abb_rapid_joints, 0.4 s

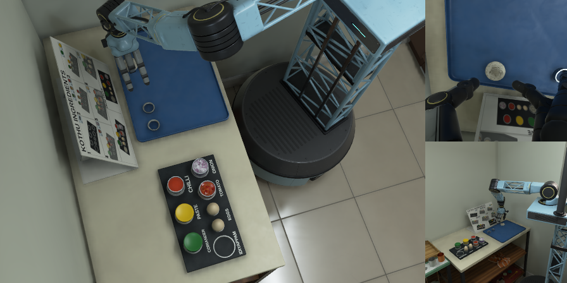R joints -2 90 -53 85 -97 -54 23, 653 -374 74, -4 0 -100, 21 98 -1, 68, tips 0 -47 173, 30 125 157, 0 44 174, -30 125 157. Torso joints 826. Camera 1029 518 1702, -25 -26 -93, -81 59 6
MoveAbsJ [-2.5,89.9,-53.4,84.6,-96.8,-54.1,22.8], vmax, fine, tool0;
g_MoveTo 67.9;
Set_thumb [0.0,-46.9,173.0];
Set_index [30.3,125.0,156.5];
Set_middle [0.0,44.3,174.4];
Set_ring [-30.3,124.8,156.7];
Set_torso [826.2];

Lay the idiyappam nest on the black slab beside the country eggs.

MoveAbsJ [-2.1,90.9,-52.6,84.0,-95.9,-53.1,22.4], vmax, fine, tool0;
g_MoveTo 67.4;
Set_thumb [0.0,-46.0,172.4];
Set_index [30.3,124.9,156.6];
Set_middle [0.0,44.5,175.0];
Set_ring [-30.3,124.9,156.7];
